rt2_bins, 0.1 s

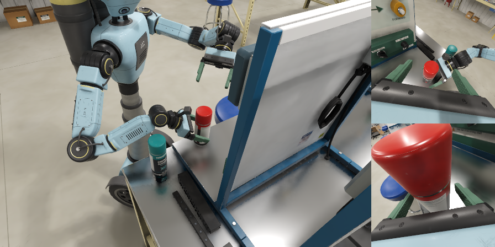R 457 -257 97, 79 34 -51, 39 -92 -1, 104. L 466 -203 306, -10 -82 -56, -99 13 0, 100. Camera 530 -920 793, -16 69 -71, 97 24 2

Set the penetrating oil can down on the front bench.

0 128 128 128 128 128 128 107 128 128 128 128 128 128 23
